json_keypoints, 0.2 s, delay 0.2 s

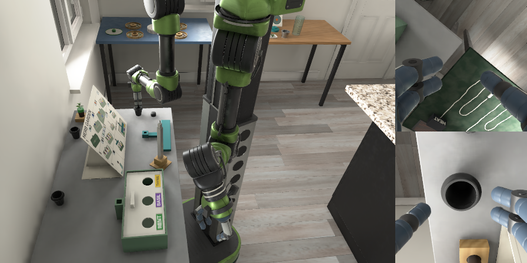R 69 -597 878, 0 0 -100, 33 94 0, 62, tips 0 -41 146, 12 39 147, -12 38 147. L 281 464 1155, -1 0 -100, -18 98 0, 38, tips 0 29 145, 12 -27 146, -12 -27 146. Base. Camera 613 828 1916, -44 -63 -64, -85 53 6
{"right": {"points": [69.6, -597.1, 997.6, 55.8, -635.2, 877.4, 82.8, -557.9, 877.7], "thumb": [0.0, -40.5, 145.7], "index": [11.5, 38.7, 146.8], "middle": [-11.5, 38.3, 146.8]}, "left": {"points": [281.8, 464.9, 1275.2, 275.9, 493.1, 1155.1, 286.2, 435.6, 1155.3], "thumb": [0.0, 28.6, 144.9], "index": [11.5, -26.8, 146.1], "middle": [-11.5, -27.0, 146.2]}, "base": [0.0, 0.0, 0.000]}

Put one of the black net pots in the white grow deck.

{"right": {"points": [70.6, -597.4, 964.1, 59.2, -630.2, 844.1, 82.5, -565.2, 844.0], "thumb": [0.0, -33.4, 145.7], "index": [11.5, 31.8, 146.8], "middle": [-11.5, 31.4, 146.9]}, "left": {"points": [281.8, 465.0, 1275.2, 275.9, 493.0, 1155.0, 286.2, 435.6, 1155.3], "thumb": [0.0, 28.8, 144.9], "index": [11.5, -26.5, 146.0], "middle": [-11.5, -27.1, 146.2]}, "base": [-0.1, -0.1, 0.000]}
